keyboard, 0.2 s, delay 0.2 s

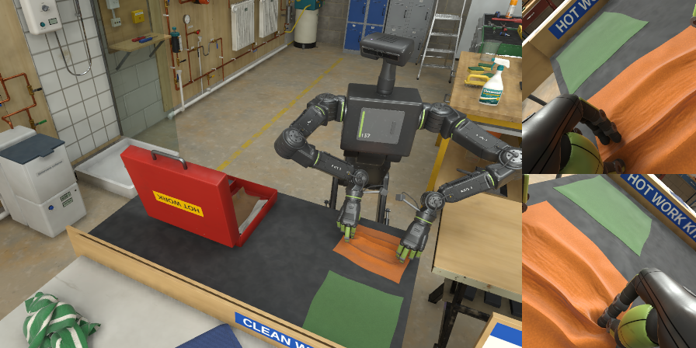R 349 982 1042, 5 100 -3, -39 0 -92, 0, tips 9 50 120, 18 45 124, 6 66 122, -11 43 56, -22 42 51. L 513 981 943, -4 100 2, 61 1 79, 21, tips 14 -25 125, 24 -58 126, 6 -64 125, -10 -40 66, -22 -39 60. Base. Camera 996, 0 56 83, 100 -1 0

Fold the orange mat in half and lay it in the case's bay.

L> x10 index 0 4 0 middle 0 3 0
